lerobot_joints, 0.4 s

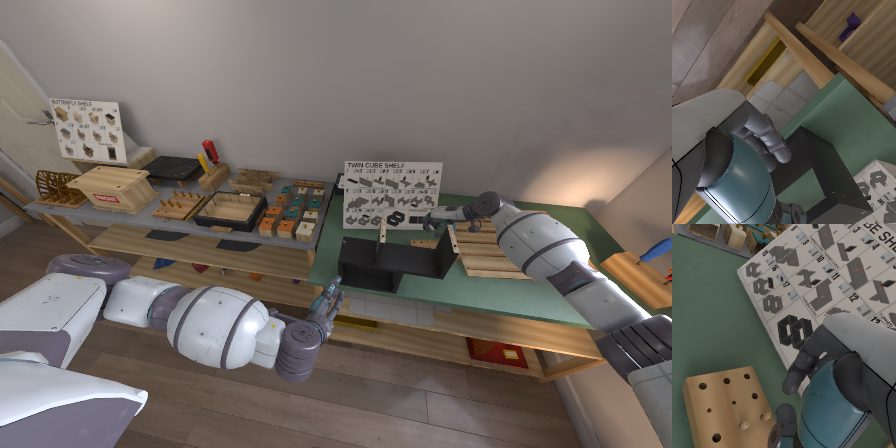R joints 57 40 -50 69 83 -55 -42, 804 -271 83, 3 4 -100, 62 79 5, 3, tips 24 41 133, 27 75 135, 8 54 93. L joints 59 48 -104 134 -16 -75 -89, 472 72 131, 96 -29 -1, 1 0 100, 50, tips 21 -22 153, 30 -93 155, 6 -93 155. Torso joints 554. Base. Camera 128 14 756, 70 12 -71, 17 -99 0
{"right_j1.pos": 57.5, "right_j2.pos": 39.6, "right_j3.pos": -49.6, "right_j4.pos": 68.9, "right_j5.pos": 82.9, "right_j6.pos": -54.8, "right_j7.pos": -42.3, "right_grip.pos": 3, "right_thumb_x.pos": 24.4, "right_thumb_y.pos": 40.9, "right_thumb_z.pos": 133.4, "right_index_x.pos": 26.9, "right_index_y.pos": 75.1, "right_index_z.pos": 135.2, "right_middle_x.pos": 8.3, "right_middle_y.pos": 54.0, "right_middle_z.pos": 93.2, "left_j1.pos": 58.6, "left_j2.pos": 48.3, "left_j3.pos": -104.4, "left_j4.pos": 134.4, "left_j5.pos": -16.2, "left_j6.pos": -74.6, "left_j7.pos": -89.4, "left_grip.pos": 42, "left_thumb_x.pos": 21.1, "left_thumb_y.pos": -22.2, "left_thumb_z.pos": 153.3, "left_index_x.pos": 29.7, "left_index_y.pos": -93.0, "left_index_z.pos": 154.7, "left_middle_x.pos": 5.8, "left_middle_y.pos": -93.1, "left_middle_z.pos": 154.5, "t1.pos": 553.8, "forward.pos": 0.0, "left.pos": 0.0, "turn_left.pos": 0.0}

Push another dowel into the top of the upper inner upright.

{"right_j1.pos": 56.7, "right_j2.pos": 38.9, "right_j3.pos": -49.7, "right_j4.pos": 68.0, "right_j5.pos": 82.1, "right_j6.pos": -53.7, "right_j7.pos": -41.9, "right_grip.pos": 3, "right_thumb_x.pos": 24.5, "right_thumb_y.pos": 41.2, "right_thumb_z.pos": 132.9, "right_index_x.pos": 26.5, "right_index_y.pos": 74.5, "right_index_z.pos": 135.4, "right_middle_x.pos": 8.3, "right_middle_y.pos": 54.0, "right_middle_z.pos": 93.3, "left_j1.pos": 58.6, "left_j2.pos": 48.3, "left_j3.pos": -104.4, "left_j4.pos": 134.4, "left_j5.pos": -16.2, "left_j6.pos": -74.6, "left_j7.pos": -89.4, "left_grip.pos": 42, "left_thumb_x.pos": 21.0, "left_thumb_y.pos": -22.4, "left_thumb_z.pos": 153.3, "left_index_x.pos": 29.7, "left_index_y.pos": -92.7, "left_index_z.pos": 154.4, "left_middle_x.pos": 5.8, "left_middle_y.pos": -93.1, "left_middle_z.pos": 154.0, "t1.pos": 553.9, "forward.pos": 0.0, "left.pos": 0.0, "turn_left.pos": 0.0}
